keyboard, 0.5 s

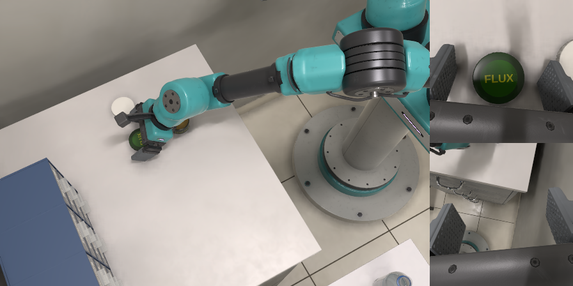R 65 773 714, -56 72 -41, -72 -18 67, 94. L -192 1025 459, -63 76 -14, -20 1 98, 94. Camera 1047, -1 92 40, 100 1 0

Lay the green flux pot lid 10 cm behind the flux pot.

L> d7 r32 w1
